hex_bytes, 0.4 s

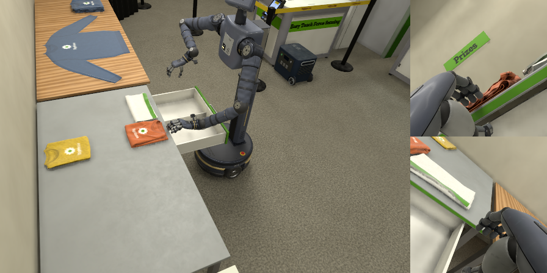R -137 1109 1777, -23 97 -10, -89 -25 -39, 65, tips 15 7 125, 21 87 125, 4 87 125, -13 87 122, -28 89 109. L -126 1232 1322, -82 45 -35, 42 89 18, 46, tips 15 -17 124, 21 -77 125, 4 -78 125, -12 -78 122, -27 -80 109. Base. Camera 2026, 6 69 72, 100 -8 0

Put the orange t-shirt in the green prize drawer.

80080080080080080052B8008008008008008008008008008008008008008008008037DC7EE7DA8077F47657FF8207FE8017DA8008007E67FF8007E28008017D4800800800800
